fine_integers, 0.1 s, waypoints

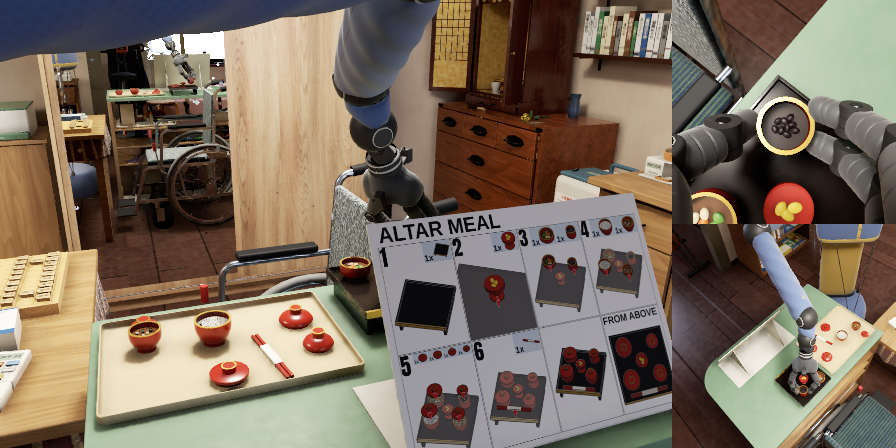R 1105 -247 115, 51 -5 -86, -10 -100 0, 35, tips 0 -30 176, 15 27 178, -15 28 178. Base. Camera 117 -638 502, 83 46 -33, 48 -87 0
110504,-24750,11459,29952,-1475,8299,3519,0,-2984,17629,1517,2738,17805,-1517,2832,17801,0,0,0

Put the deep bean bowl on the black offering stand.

110523,-24560,8973,29948,-1472,8308,2020,0,-2197,17427,1517,2050,17616,-1517,2245,17671,6,50,2
